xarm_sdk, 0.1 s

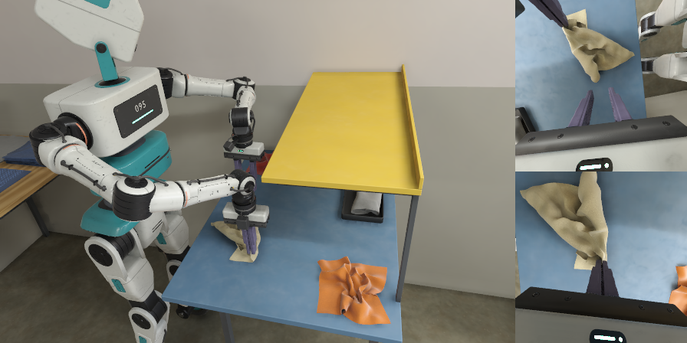R 485 -52 36, 0 4 -100, 99 11 0, 3. L 397 146 128, 0 -4 -100, -100 -4 0, 37. Base. Camera 887 -815 841, -36 77 -52, 92 37 -9
right.set_servo_cartesian([485.2, -52.0, 35.7, 179.9, -2.4, 96.1])
right.set_gripper_position(17)
left.set_servo_cartesian([396.8, 146.0, 128.1, 180.0, -2.0, -87.9])
left.set_gripper_position(246)
base.move(0.0, 0.0, 0.0)

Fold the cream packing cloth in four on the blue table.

right.set_servo_cartesian([488.1, -50.9, 32.7, 179.8, -2.4, 96.1])
right.set_gripper_position(0)
left.set_servo_cartesian([396.9, 145.5, 127.7, 180.0, -2.1, -87.9])
base.move(0.1, -0.1, 0.0)
